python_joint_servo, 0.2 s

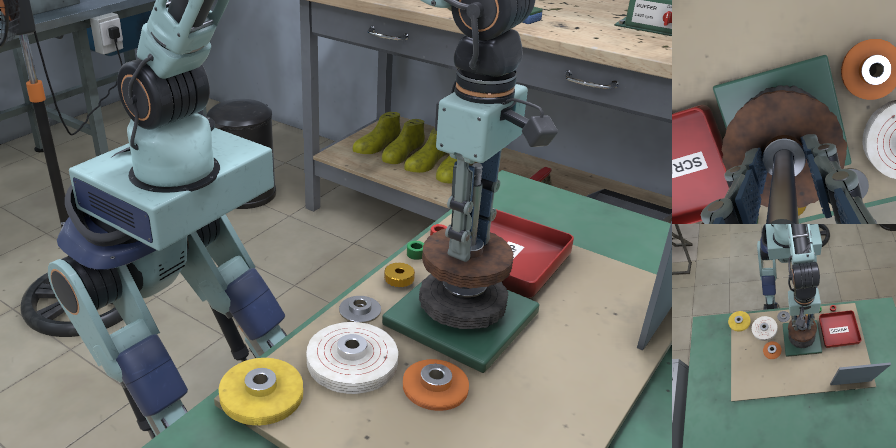R joints 3 29 5 79 -2 72 2, 578 4 146, 1 1 -100, 0 -100 -1, 35. Torso joints 289. Base. Camera 922 -691 630, -53 67 -53, 78 62 0
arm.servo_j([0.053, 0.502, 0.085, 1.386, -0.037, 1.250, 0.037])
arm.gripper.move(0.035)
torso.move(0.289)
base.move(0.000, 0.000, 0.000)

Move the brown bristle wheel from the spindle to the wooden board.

arm.gripper.move(0.026)
